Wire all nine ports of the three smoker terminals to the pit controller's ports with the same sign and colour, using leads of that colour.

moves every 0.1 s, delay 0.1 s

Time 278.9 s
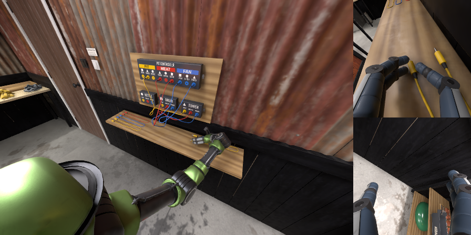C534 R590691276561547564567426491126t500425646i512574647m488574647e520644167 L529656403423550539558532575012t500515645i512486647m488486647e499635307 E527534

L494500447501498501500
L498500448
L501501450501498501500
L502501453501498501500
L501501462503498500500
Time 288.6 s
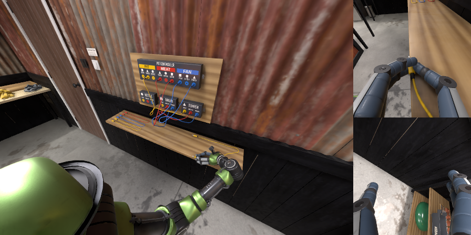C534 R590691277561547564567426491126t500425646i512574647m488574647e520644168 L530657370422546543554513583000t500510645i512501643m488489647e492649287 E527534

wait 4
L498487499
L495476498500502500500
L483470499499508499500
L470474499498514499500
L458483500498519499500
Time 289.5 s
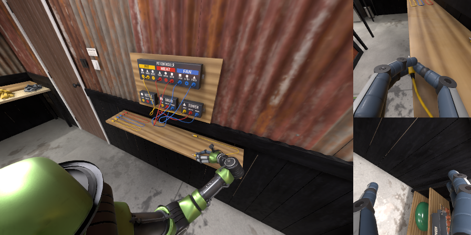C534 R590691277561547564567426491126t500425646i512574647m488574647e520644168 L528651369424546545556513582000t500510645i512501643m488489647e491649287 E527534

L454491501498522499500
L453496502498523500500
L453498502498523500500
L453498502498523500500
L453498502498523499500
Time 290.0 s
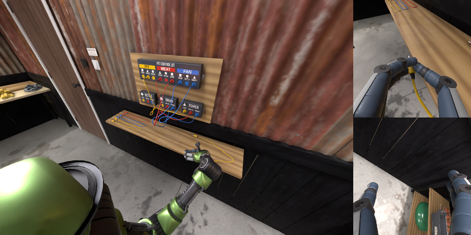C534 R590691277561547564567426491126t500425646i512574647m488574647e520645168 L509647371444549567581515557000t500510645i512501643m488489647e465659275 E527534

L453496503497523499500
L453493505497523498500
L452488507497522496500
L451481511497521494500
L452473515496520491500
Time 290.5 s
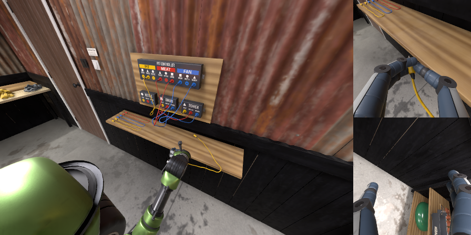C534 R590691277561547564567426491126t500425646i512574647m488574647e521645168 L489644374471554579596514526000t500510645i512501643m488489647e453661264 E527534

L453465519495519488500
L455457522494518486500t500489496i500502499m500518491
L455453525494516485500
L456451526494515485500t500490496
L456451526493515485500t500491496i500501499m500517492
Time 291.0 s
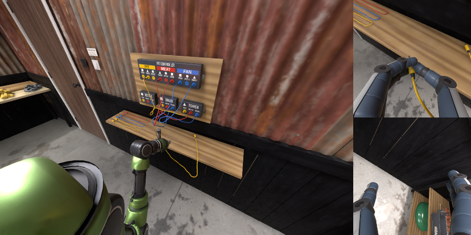C534 R590691277561547564567426491126t500425646i512574647m488574647e521644168 L470628383504563578600496499000t500510645i512501643m488490647e450658287 E527534

L456451525493515485500
L456451524493514485500
L457451524493514485500
L458451526493514485500
L464454530495515486500t500486493i500502499m500513495
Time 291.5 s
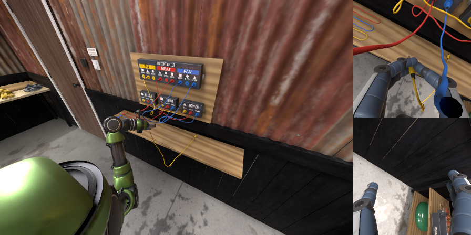C534 R590691277561547564566426491126t500425646i512574647m488574647e521644168 L452608394534566567594473479000t500510645i512501643m488490647e432643315 E527534

L473459536498515488500
L491471542504514492500
L507483546509512497500
L520493548512510500500t500487494i500503499m500516493
L525497548513509501500t500484492i500505498m500519492
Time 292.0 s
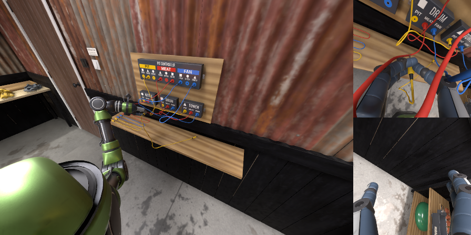C534 R591691277561547564566426491126t500425646i512574647m488574647e521644168 L446594411556559558583462460000t500509644i512501643m488488648e425627330 E527534

L526499547514509501500t500481489i500507496m500521490
L526500547514509501500t500478488i500509495m500523489
L525500547514509502500t500476486i500511494m500526487
L525502545513509502500t500475484i500513493m500528485
L522510536510507501500i500512493
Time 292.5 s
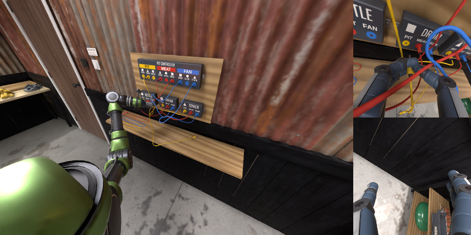C534 R590691276561547564566426491126t500425646i512574647m488574647e521644167 L456594432563548560576473441000t500507643i512503642m488488648e430616340 E527534

L518520524506504501500
L513525513
L509524506t500480489i500508496m500525488
L505517502t500486493i500503498m500520491
Lt500491496i500499500m500516493
